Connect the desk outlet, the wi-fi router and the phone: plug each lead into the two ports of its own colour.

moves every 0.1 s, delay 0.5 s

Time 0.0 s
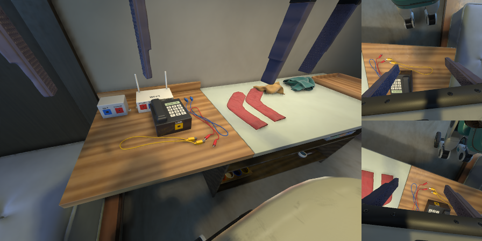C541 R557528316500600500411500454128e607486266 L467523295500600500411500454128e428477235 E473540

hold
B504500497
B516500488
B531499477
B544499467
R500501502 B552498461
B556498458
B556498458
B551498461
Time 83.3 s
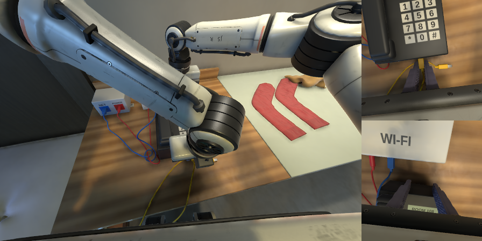C550 R497596345500600500598500517060e559519303 L507599290495596526598500517014e445498286 E496550

R500490501
R501482501500501501500 L500494497
R505477501501501503469 L501490496500499500500
R515478497503502507500 L504485496499494499500
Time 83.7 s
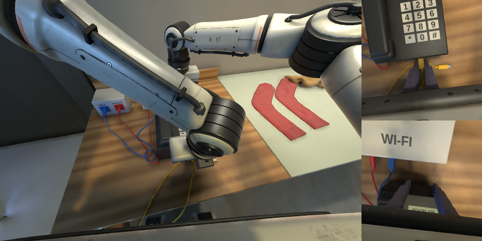C550 R496597345500600500598500518060e558519303 L507599290495596527598500518014e446497285 E496550

R525482492505504511500 L508484496498488496500
R535487487506505516500 L512488497497478494500
R542492481506506520500 L515493499495469492500e507500499
R546493479506506522500 L519498500494462491500e510501499
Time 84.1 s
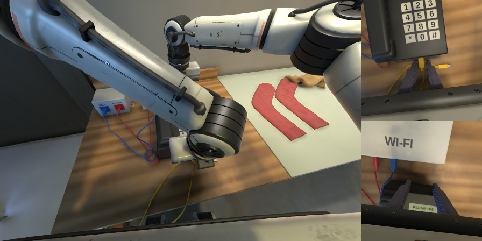C550 R497592345499600500598501517060e558517302 L507598290495596528598500518025e446496285 E496550

R546493478505506522500 L520500502494459491500e511503500
R546493477505506522500 L520502502494457492500e512505501
R546493478505505521500 L519503502493457493500e513505501
R543492480504505520500 L519503502493459495500
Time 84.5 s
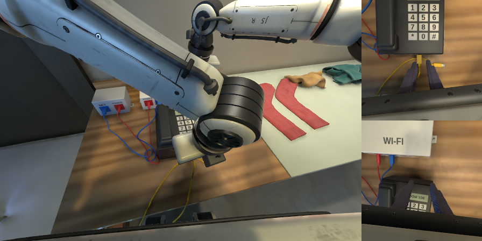C550 R507584342483598508598516513035e582513297 L510591288495597524593495537025e446495284 E496550

R538493483503504518500 L518504502494462496500
R528495488502503513500 L514508501495470497500
R518497492501502508500 L509511501497479498500e509505500
R508499497500500504500 L504511501498489499500
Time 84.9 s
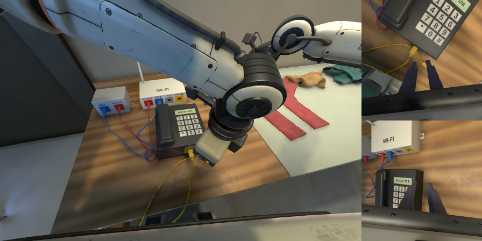C550 R527580333453586521588547507029e619523274 L518591289497599512553491584025e451496284 E496550

R503500499 L502508500
L500504500500500500500
hold
L500500500
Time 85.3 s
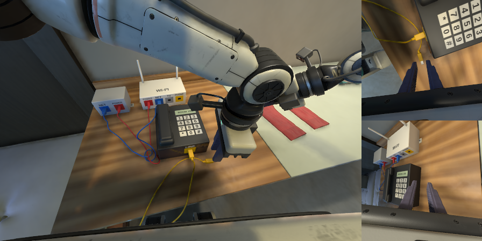C550 R543577325433569529573568505029e634534246 L526593290499600502499498600025e456499285 E496550

hold
L500501500500500500496
L500505500
L500510500
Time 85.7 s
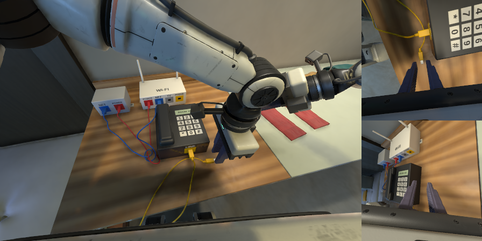C550 R546577324431566529570571505029e635535242 L527597290500600500489500599025e458501285 E496550

L500516500e501511505
L500519500e500517508
L500516500e500514507
L500510500
L500506500
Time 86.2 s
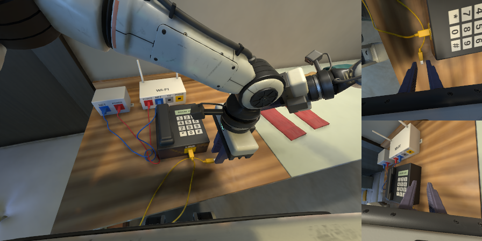C550 R546577324431566529570571505029e635535243 L527598290500600500489500599025e458501285 E496550

L500502500500500500479
L500500500
hold
L500500500
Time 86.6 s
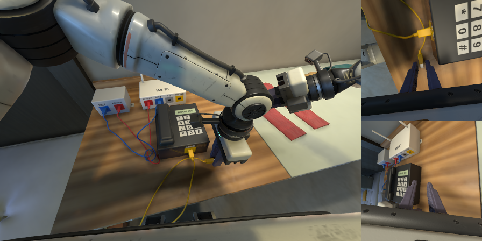C550 R546577324431566529570571505029e635535243 L527605290500600500489500599021e459507287 E496550

hold
hold
hold
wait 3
L500499500
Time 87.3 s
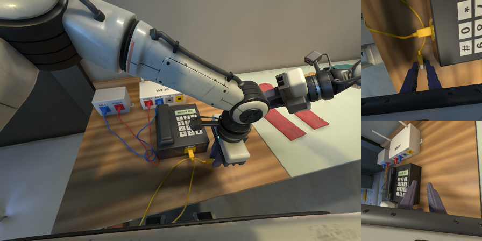C550 R546577324431566529570571505029e635535243 L527607290500600500489500599021e459508288 E496550

L501495500
L503490501500498499500
L506484503500492496500
L509480506500485494500
R500500497 L512478510499477490500e486488498
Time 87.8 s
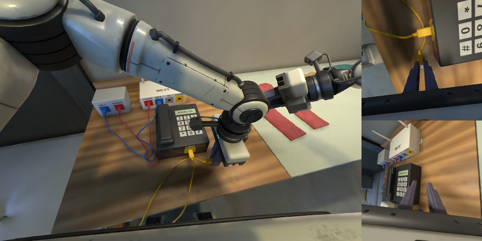C550 R546577324431566529570571505029e635535243 L527607290500600500489500599012e459508288 E496550

R500500494 L514479514497470486500e480487498
R500500490 L512483517495466483500
R501500485 L509486519493465481500
R501500482 L507488521490465480500
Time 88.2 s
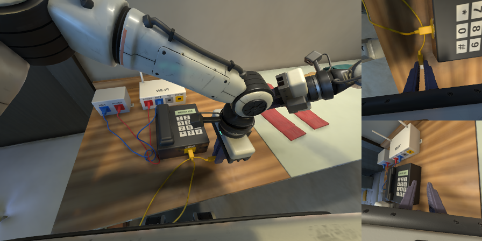C550 R546577324431566529570571505029e635535243 L529601291504600500480500598012e457506288 E496550

R500500480 L505489522488467480500e468501502
R498500480 L505490522486468480500
R497500481 L504489522484470480500
R495500483 L503490521483473481500
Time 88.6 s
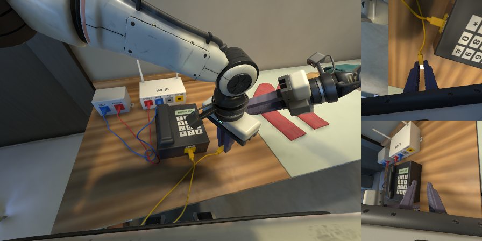C550 R546577321431566529571571505029e635535240 L534593297525597502440515578012e449501287 E496550

R494500485 L503492519484477483500
R495500489 L503494514488484488500
R497500493 L501496508492491492500
L501498504496496496500
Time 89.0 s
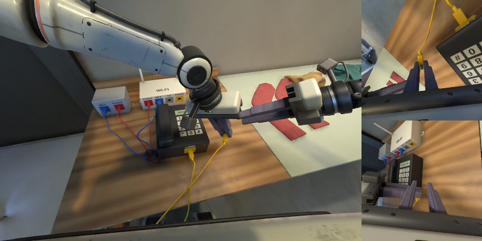C550 R545577312431566529570571505029e636537233 L537588307553585504420548535012e435502288 E496550

R499500499
L500500500
hold
hold
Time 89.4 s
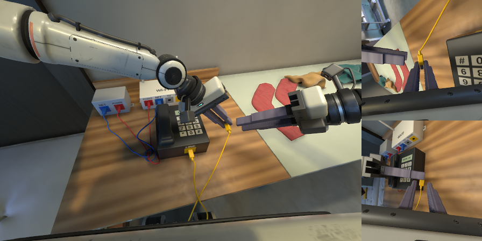C550 R543577306431566529571571505029e636538228 L538584314569572505428569498012e425509290 E496550

hold
hold
hold
hold
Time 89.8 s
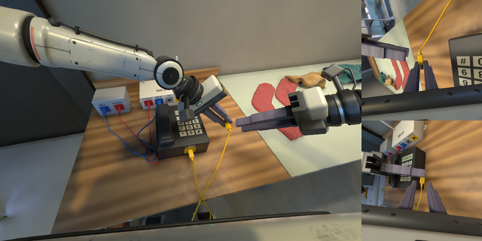C550 R543577306431566529570571505029e636538228 L538584315571571505430571495012e423511290 E496550

hold
R496504501
R492509503500500501500
R488513505
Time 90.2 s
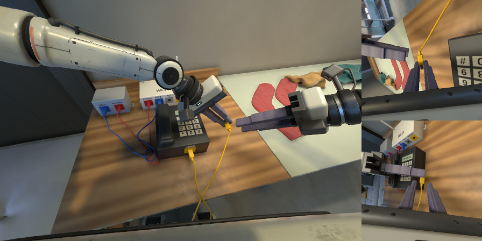C550 R543577306431566529570571505029e636538228 L538584315571571505429571495012e423511290 E496550

R486515506
R488512505
R492507503500500501471
hold
R499501500
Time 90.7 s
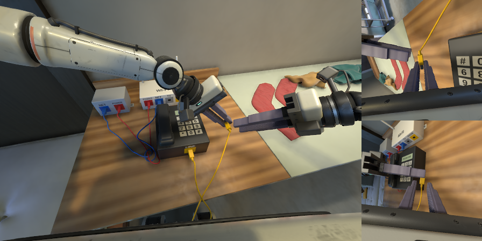C550 R541579306431566529570571505029e636538229 L538584315571571505429571495012e423511290 E496550

hold
R500500500
hold
L500499500500499500517
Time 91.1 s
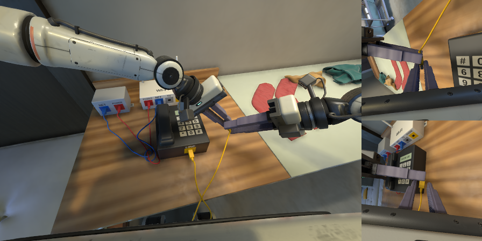C550 R536584309430565529569572505029e636537235 L538584315571571505429571495012e423510290 E496550

hold
hold
hold
hold
L497497500
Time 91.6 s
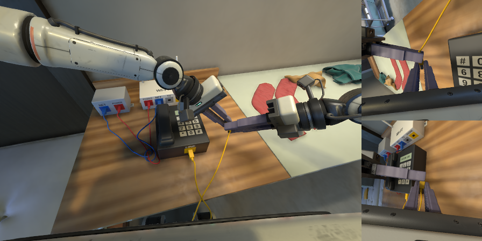C550 R536584309430565529569572505014e636537235 L538584315571571505429571495012e423511290 E496550

L493492501
L487484502500500501500e489492494
R500500501500500499500 L482478502499500503540e488486491
R500500504500500498500 L480474497499499508540e492477487
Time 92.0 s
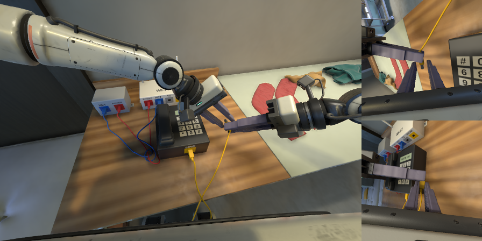C550 R536584309430565529569572505014e636537235 L538584315571571506430571495029e423510290 E496550

R499502510501500496500 L478473489499499513540e498468483
R496507521502500492500 L473480476498498517540e503460478
R493511532503499488500 L469489465498497520523
R489515542503498485500e481485559 L465499459498497522500
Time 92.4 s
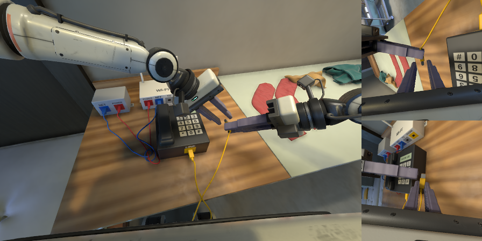C550 R536584309430565529569572505014e636537235 L534579315570572506429570494029e420508289 E496550

R486517549503498483500e471481566 L463507457498497522500
R484515552504498482500e462480565 L467518464498497522500
R483512551504498481500 L475530473498497521500
R481509548504498481500 L484540485499497519500
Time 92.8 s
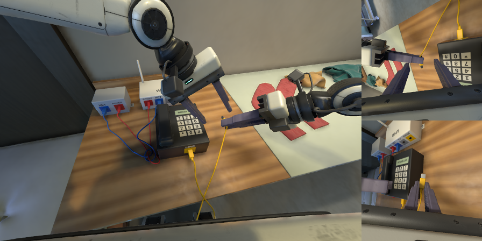C550 R535587316436571529576565507014e634536243 L523569308553585506416553491070e418495281 E496550

R477507543503498482500 L491546494499498517500e549502507
R470505531503497482500 L496541498499499512500
R464504517502497482500 L498532500500499506500
R461504504502497485500 L498520500
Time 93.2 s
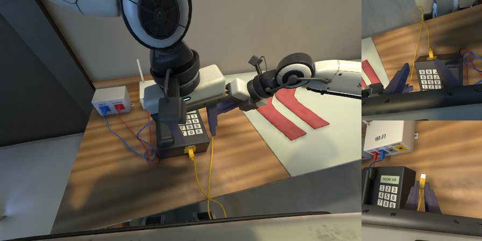C550 R528593337455584531589543513014e623528271 L508573291522597506404523486070e424480270 E496550

R463503497502498488500 L500511500500500500500
R470503495501499493500
R478503495500499497500 L500501500
R486503497
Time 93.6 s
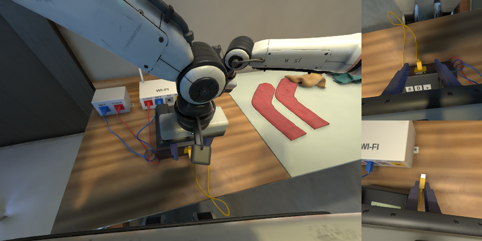C550 R516596353479592532597516518014e598522292 L504592288500600505402501482070e443480272 E496550

R492502498
R496501499
hold
hold
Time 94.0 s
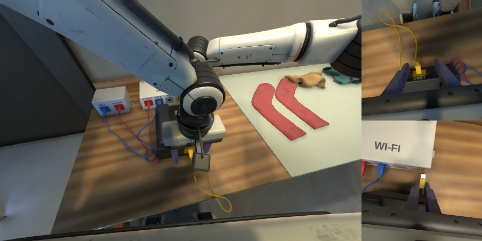C550 R502598352493594533598500521014e576519301 L504596288499600505402500482070e447482274 E496550

R500500503
R499500505
R498500506
R498500507
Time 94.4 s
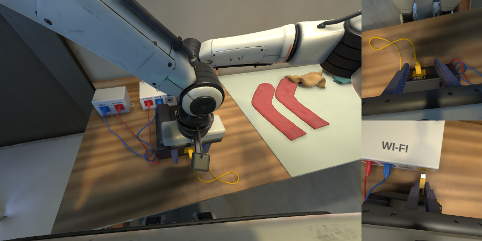C550 R499598351493594533598500521014e572519302 L504596288499600505402500482070e447482274 E496550

R498500507
R498499508501500500500
R498499510
R498499512502500501500e496497500
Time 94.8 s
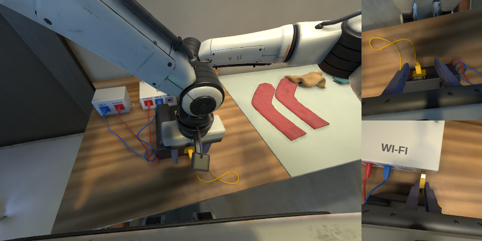C550 R498599353493594533598500521014e571519302 L504596288499600505402500482070e447482274 E496550

R498499513e497498500
R498499514503500501500
R498499512
hold
